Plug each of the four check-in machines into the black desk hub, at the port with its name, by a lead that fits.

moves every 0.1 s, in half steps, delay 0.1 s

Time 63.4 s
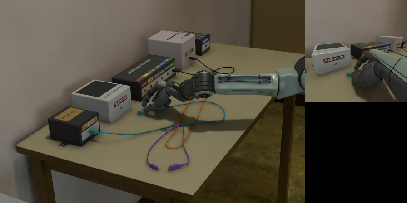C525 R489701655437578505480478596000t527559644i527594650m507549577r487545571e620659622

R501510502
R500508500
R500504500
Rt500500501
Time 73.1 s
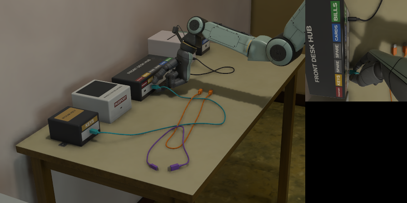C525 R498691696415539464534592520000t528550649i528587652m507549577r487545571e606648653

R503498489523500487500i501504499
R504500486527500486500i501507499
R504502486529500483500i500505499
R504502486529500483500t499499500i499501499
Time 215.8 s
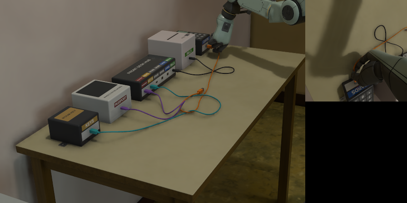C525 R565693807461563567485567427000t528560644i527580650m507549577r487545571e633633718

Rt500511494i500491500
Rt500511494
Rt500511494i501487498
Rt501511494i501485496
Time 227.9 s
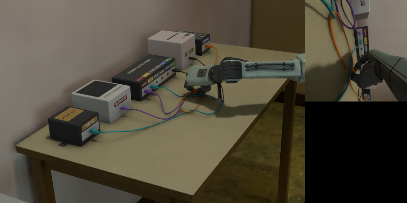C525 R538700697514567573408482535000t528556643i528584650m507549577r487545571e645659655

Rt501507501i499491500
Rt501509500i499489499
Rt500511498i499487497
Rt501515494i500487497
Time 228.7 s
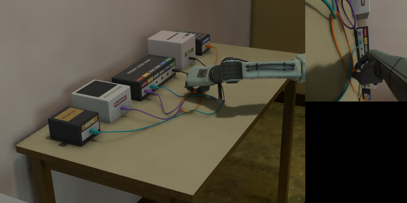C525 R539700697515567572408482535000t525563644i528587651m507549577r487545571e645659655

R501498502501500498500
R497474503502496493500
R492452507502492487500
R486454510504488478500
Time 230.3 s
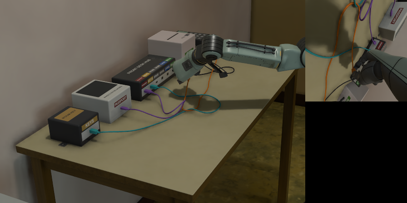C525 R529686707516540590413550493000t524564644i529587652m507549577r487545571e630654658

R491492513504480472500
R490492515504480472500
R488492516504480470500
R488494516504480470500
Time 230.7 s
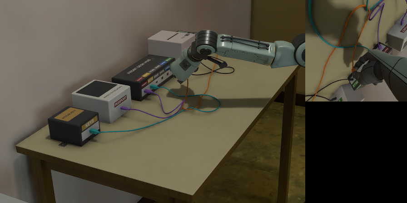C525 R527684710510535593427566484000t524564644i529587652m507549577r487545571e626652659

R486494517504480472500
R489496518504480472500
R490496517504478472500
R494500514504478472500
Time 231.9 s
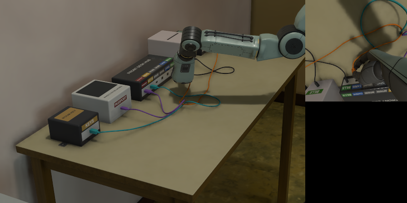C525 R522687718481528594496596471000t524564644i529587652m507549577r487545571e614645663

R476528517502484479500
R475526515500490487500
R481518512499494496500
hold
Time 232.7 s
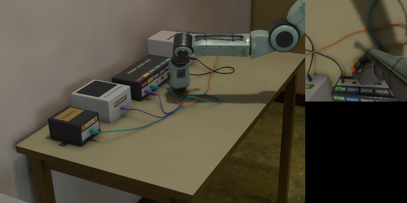C525 R516693722475529592512596473000t524564644i529587652m507549577r487545571e607640665

R499496502494502508500
R498492507490502515500
R496490509489502518500
R498490509489502518500
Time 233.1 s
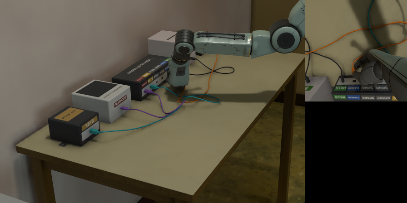C525 R515692723473532591502594467000t524564644i529587652m507549577r487545571e610642667

R496490509489502518500
R496492507490502517500
R496494507495500510500
R495498506
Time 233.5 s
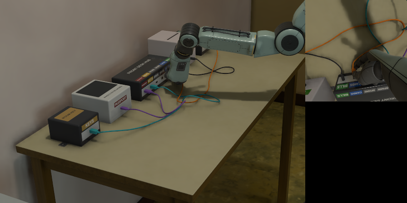C525 R514691725471535589491592461000t524564644i529587652m507549577r487545571e613644668

R494502502
R494502502
R493500504
R493498504
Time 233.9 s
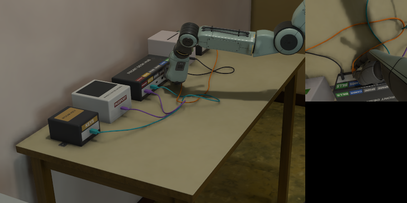C525 R513691725470535589491592461000t525564644i529587652m507549577r487545571e612643669

R495500504
R493500504501500502500
hold
hold
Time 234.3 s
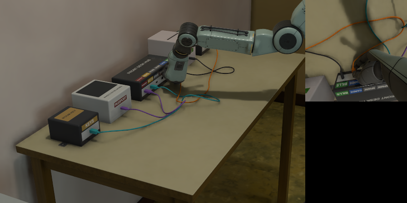C525 R512691726470535589491592461000t525564643i529588652m507549577r487545571e611643669

R493500506
R492500509
R490498509
R490498507
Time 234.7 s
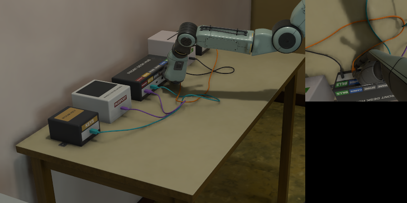C525 R512691726470535589491591461000t526565643i530588652m507549577r487545571e611642669

R490498509
R489498512
R487498514
R487498514
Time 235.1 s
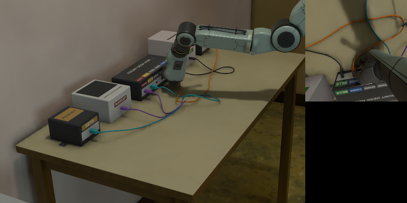C525 R511691727470536589492591460000t526566643i530589652m507549577r487545571e610641670

R490498509
R495498506
hold
hold
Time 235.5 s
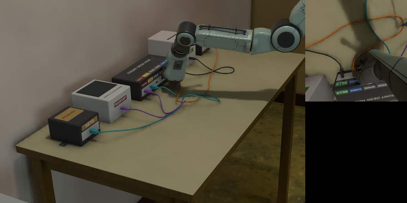C525 R511690726470536589492591460000t526566642i530589652m507549577r487545571e610641670

R497498505
hold
R497500505
hold
hold
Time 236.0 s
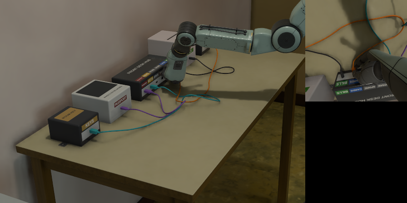C525 R512690726470536589491591460000t526566643i530589652m507549577r487545571e610642670

hold
R499500504
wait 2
Rt503491504i500502500
Rt506484506i500503500
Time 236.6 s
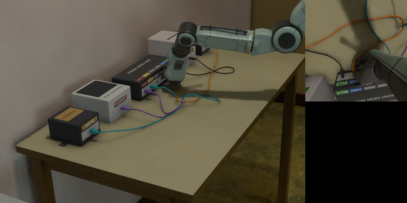C525 R512690726470535589491591460000t525566643i530589652m507549577r487545571e611642669

Rt509478507i500504500
R499500502t506487504i500503500
Rt498500500i499500500
Rt494504499i499499499
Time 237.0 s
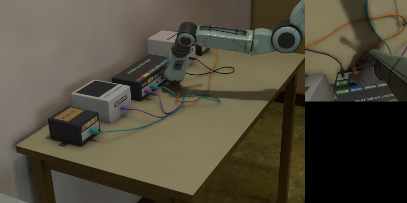C525 R511690727470535589491592461005t534546649i530593652m507549577r487545571e611642670

Rt493503499i498499499
Rt496499500
hold
hold
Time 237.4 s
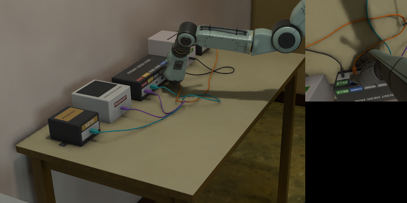C525 R511690727470535589491592461002t526549649i528592651m507549577r487545571e611642670

R508498498484498503500
R515498496469496507500
R518498499465496510500
R518500499465496510500t500499500
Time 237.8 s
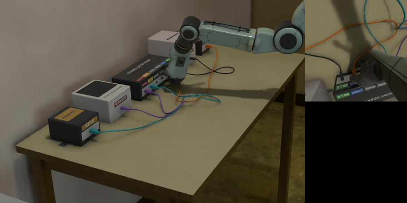C525 R514691726466549581487583445003t526549649i528592651m507549577r487545571e615644673

R516502497463494509500
R514502498467494508500
R508500500481498506500
R504500499492500502500
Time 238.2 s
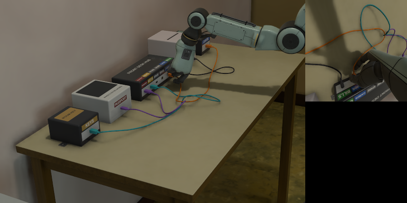C525 R516692725460562567485568428003t526548649i528592651m507549577r487545571e618646677

hold
R500500500
Rt502514494i500493499
Ri500489500
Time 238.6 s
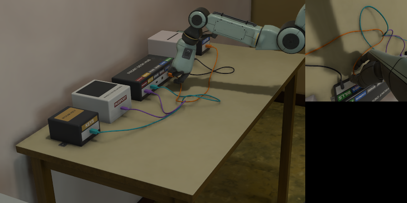C525 R517692724460563566485567427003t526548649i528592651m507549577r487545571e619646677

Ri500490500
Ri500490500
Rt500504498
Rt500505498
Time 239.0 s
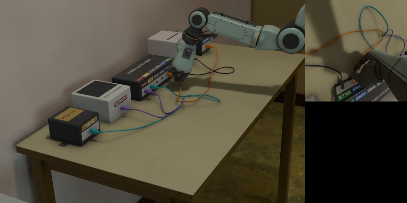C525 R517692724460563566485567427000t528560643i528581651m507549577r487545571e619646677

Rt500506497
Rt500506497
Rt500506496i499493498
Ri499492498
Rt500505498i499488497
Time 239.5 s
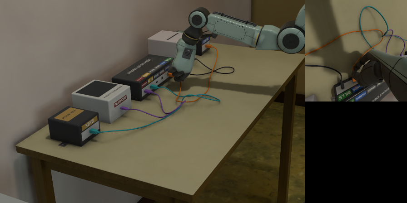C525 R517692724460563566485567427000t527562642i527580651m507549577r487545571e619646677

Rt500504499i499485496
Rt500504500i500485496
Rt501494504i500497498
Rt502488505i500504499
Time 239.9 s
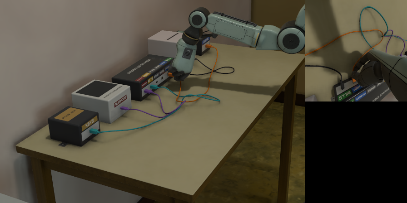C525 R517692724460563566485567427000t528561644i527578650m507549577r487545571e619646677

Rt501483506i499508499
Rt501484504i500511501
Rt498497500i500506501
Rt498504499
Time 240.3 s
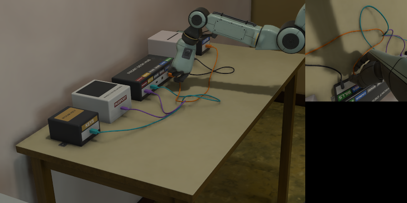C525 R517692725460563566485567427005t529544649i527587650m507549577r487545571e618646677

Rt497506498i500499500
hold
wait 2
R502500499
R503500497
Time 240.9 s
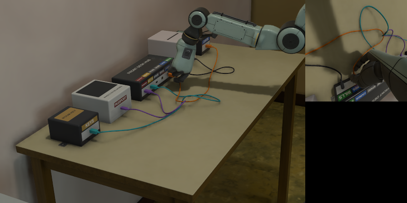C525 R517692725460563566485567427000t526550647i527587650m507549577r487545571e618646677

hold
hold
hold
Rt502511496i501491500
hold
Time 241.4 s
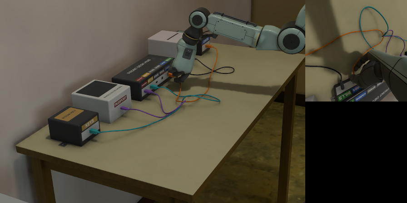C525 R517692724460563566485567427000t527552647i527585650m507549577r487545571e619646677

Ri500491500
Rt501505498
Rt501507496
Rt501510494i500497499
Rt501511493
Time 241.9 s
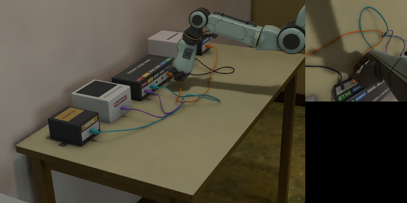C525 R517692724460563566485567427000t528560644i527579651m507549577r487545571e619646677

Rt500509495
Rt499504498
Rt500499501
Rt499499501
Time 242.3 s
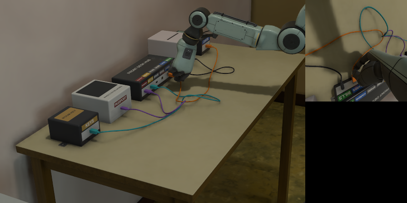C525 R517692724460563566485567427000t528566640i527581651m507549577r487545571e619646677

Rt499499501
Rt500499501
Rt499499501
Rt503486507i500509499
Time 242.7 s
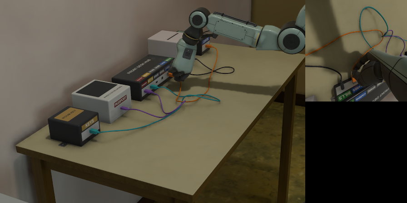C525 R517692724460563566485567427000t528565641i527580651m507549577r487545571e619646677

Rt505466510i500509499
Rt505460509i500510500
Rt499478503i500506500
Rt495502499
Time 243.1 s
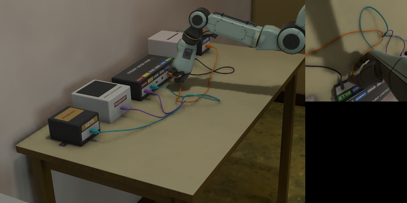C525 R517692724460563566485567427019t533530651i527589650m507549577r487545571e619646677

Rt494513498
Rt496512498
Rt498507499
hold
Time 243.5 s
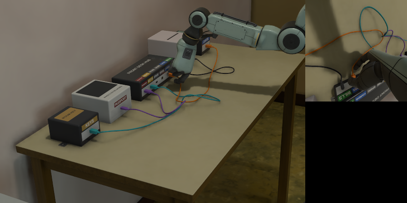C525 R517692724460563566485567427011t526539650i527591650m507549577r487545571e619646677

hold
R502502506
R505504509
hold
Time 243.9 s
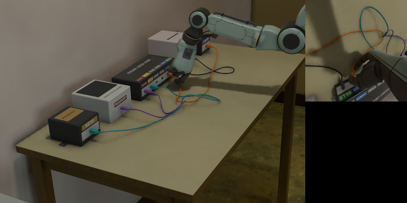C525 R517692725460563566485567427009t526542649i527591650m507549577r487545571e619646677

hold
hold
Rt502519494i500492501
hold
Ri500491501
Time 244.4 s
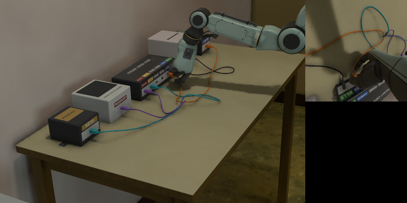C525 R518692725460563566485567427000t527551647i527588650m507549577r487545571e619646677

Ri500490499
Rt501504498i500492499
Rt501506496
Rt500509495
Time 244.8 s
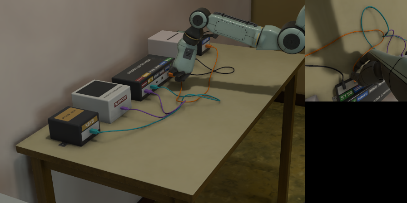C525 R518692725460563566485567427000t528559644i527580651m507549577r487545571e619646677

Rt500510494
Rt499511495i499493499
Ri499489498
Rt501509496i500486497
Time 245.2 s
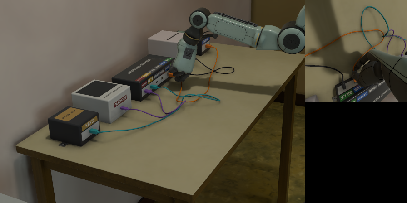C525 R518692725460563566485567427000t528562642i527581651m507549577r487545571e619646677

Rt500506498i500484496
Rt500505499i500484495
Rt500503500i500484495
R497500503
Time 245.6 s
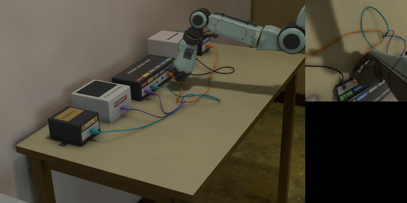C525 R518692725460563566485567427000t528562643i528579651m507549577r487545571e619646677

R493500504
R490500507
R488498508
R486496510t498499499i497495499
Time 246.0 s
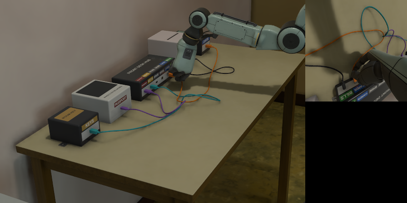C525 R517692725461564566485567427000t529562643i529579651m507549577r487545571e618646678

R483496513t497498498i496492497
R481496514t496496498i496490496
R481496514t494496499i497487496
R479496514t493496502i499485496
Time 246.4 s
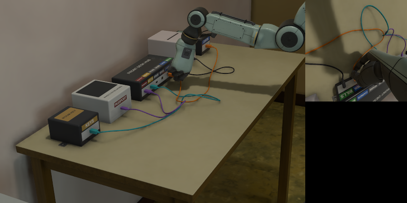C525 R516692726461564566486567427000t530561641i526579650m507549577r487545571e617645679

R481496514t496504500i502487497
R482492516
R482494516t498505502i504496500
Rt496508500i503492499
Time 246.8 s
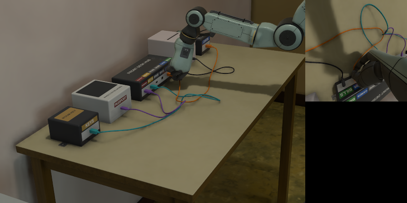C525 R515692727461564566486566427000t531562641i527580650m507549577r487545571e615643679

Rt493510499i502489499
Rt490504500i499487498
Rt489497501
Rt488489503
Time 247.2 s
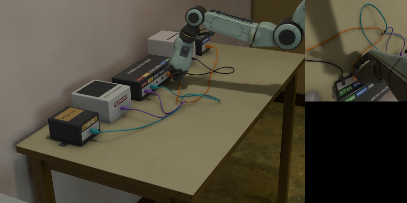C525 R515691727461564566486566427000t533567642i531584652m507549577r487545571e615643680

R490504509
R494502508
R495500510
hold
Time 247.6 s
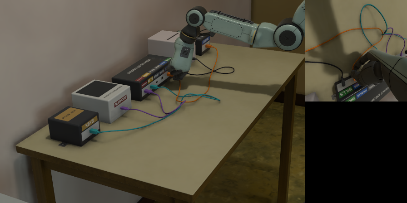C525 R515692727461564566486566426000t531563642i530580652m507549577r487545571e616644679

hold
hold
Rt501496502i501511500
Rt502494503i500510500
R492500509t501491504i499510500
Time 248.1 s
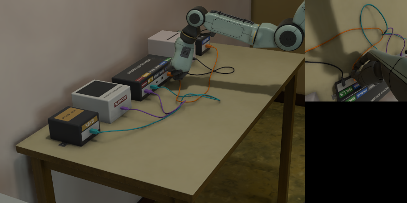C525 R515691727461564566485566427000t531563642i530581652m507549577r487545571e616644679

R495502506t499490505i500509500
Rt497495502i500504500
Rt495498501i501501500
Rt496504498i499499500
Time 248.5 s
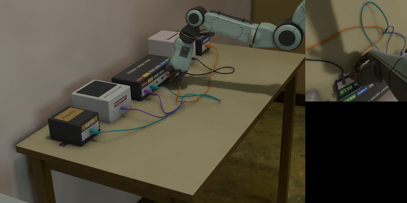C525 R514691728460563566485567427000t531554646i530594652m507549577r487545571e616644679

Rt498505498i498500499
Rt500504498i499500499
Rt501505498
Rt501507497
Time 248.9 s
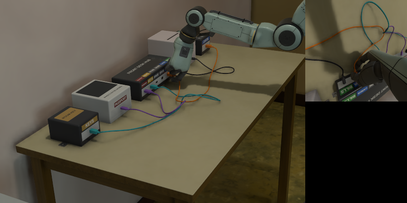C525 R514691728460563566485567427000t529557645i528593651m507549577r487545571e616644679

Rt501509496
Rt501510495
hold
R501500496
R504498493
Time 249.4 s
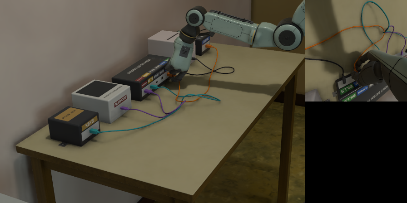C525 R514691729460563567485567427000t529561643i529593651m507549577r487545571e616644680

R507492488t501506497
R510486483t500503498
R511478480t499496502i499501500
R515466479t498494503
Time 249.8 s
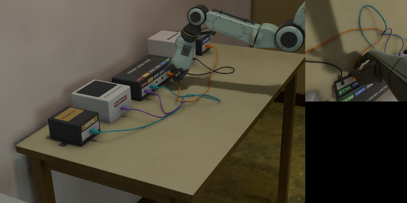C525 R516688725460563566485567427000t529565641i528593651m507549577r487545571e618645678

R521456477t498495503i499501499
R539454470t499497502
R554458464
R561464466
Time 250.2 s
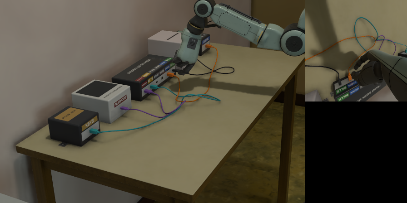C525 R524678718460563566485567427000t528560644i528594650m507549577r487545571e623649674

R561472472
R553478476
R543484481
R533488486
